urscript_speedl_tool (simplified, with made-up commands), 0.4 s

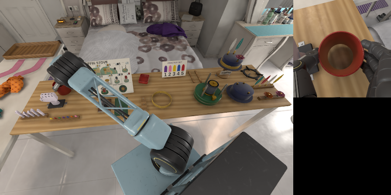R -731 772 741, -61 77 20, 29 -2 96, 101, tips 0 -65 176, 30 55 178, 0 59 178, -30 54 178. Base. Camera 870, 0 79 61, 100 0 0

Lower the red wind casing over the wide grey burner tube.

speedl(in_tool([0.044, 0.002, -0.051, 0.00, 0.00, 0.00]), a=5)
rq_move(112)
set_thumb([0.000, 0.000, 0.000])
set_index([0.000, 0.000, 0.000])
set_middle([0.000, 0.000, 0.000])
set_ring([0.000, 0.000, 0.000])
set_base([0.000, 0.000, 0.000])
